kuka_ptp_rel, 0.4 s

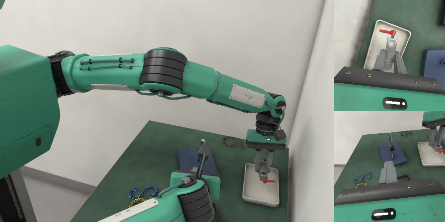R joints 78 1 -80 66 -47 59 -69, 569 250 180, -41 81 -43, 89 45 0, 0. L joints 107 -2 126 73 76 72 -126, 681 483 82, 14 -24 -96, -88 -47 -1, 21. Torso joints 628. Base. Camera 848 -285 720, -49 71 -51, 82 57 0

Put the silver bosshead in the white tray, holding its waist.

R: PTP_REL {A1 0.00, A2 0.04, A3 0.00, A4 0.08, A5 -0.01, A6 -0.03, A7 0.02}
L: PTP_REL {A1 -3.21, A2 1.06, A3 1.31, A4 -1.98, A5 1.18, A6 -1.72, A7 -1.83}
L: GRIP(0.0)
